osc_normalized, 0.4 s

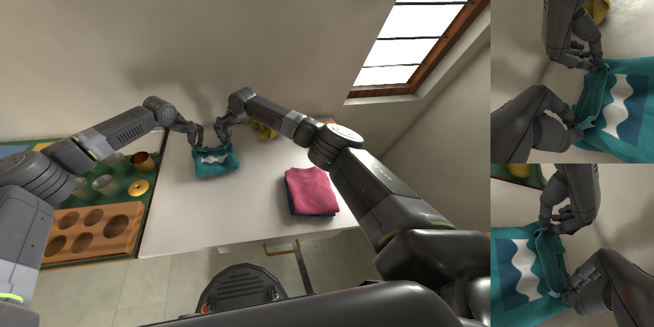R 615 -3 901, -9 -10 -99, 66 74 -13, 0, tips 16 39 125, 22 52 126, 5 49 126, -13 47 122, -28 48 109. L 602 117 900, -10 8 -99, -78 61 13, 0, tips 16 -37 125, 22 -53 126, 9 -52 126, -13 -47 122, -27 -49 110. Base. Head -8 48. Camera 91 -10 1381, 63 -9 -77, -14 -99 1

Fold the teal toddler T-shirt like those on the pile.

[0.085, 0.004, -0.165, 0.013, -0.017, 0.006, 1.00, 0.000, 0.000, 0.000, 0.000, 0.000, 0.000, 0.000, 0.000, 0.000, 0.000, 0.000, 0.000, 0.000, 0.000, 0.000, 0.077, 0.011, -0.163, -0.020, -0.017, -0.001, 0.99, 0.000, 0.000, 0.000, 0.000, 0.000, 0.000, 0.000, 0.000, 0.000, 0.000, 0.000, 0.000, 0.000, 0.000, 0.000, 0.000, 0.000, 0.000, 0.000, 0.000]
